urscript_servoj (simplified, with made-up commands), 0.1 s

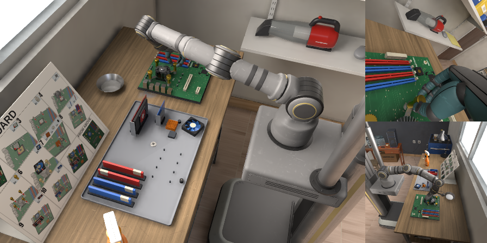R joints -5 72 -54 41 18 101 119, 525 -191 65, 0 -1 -100, -83 -56 0, 8, tips 14 27 104, 17 50 105, 3 47 105. Torso joints 490. Base. Camera 207 798 926, 18 -63 -76, -95 -31 3
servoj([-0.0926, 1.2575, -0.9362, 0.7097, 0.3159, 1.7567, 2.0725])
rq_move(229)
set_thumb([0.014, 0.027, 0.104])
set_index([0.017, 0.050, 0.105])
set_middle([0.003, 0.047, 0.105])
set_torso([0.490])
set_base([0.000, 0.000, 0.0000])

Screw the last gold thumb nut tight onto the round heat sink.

servoj([-0.0999, 1.2519, -0.9365, 0.7223, 0.3158, 1.7527, 2.0704])
rq_move(255)
set_thumb([0.014, 0.030, 0.103])
set_index([0.018, 0.048, 0.104])
set_middle([0.003, 0.046, 0.104])
set_base([0.000, 0.000, -0.0001])
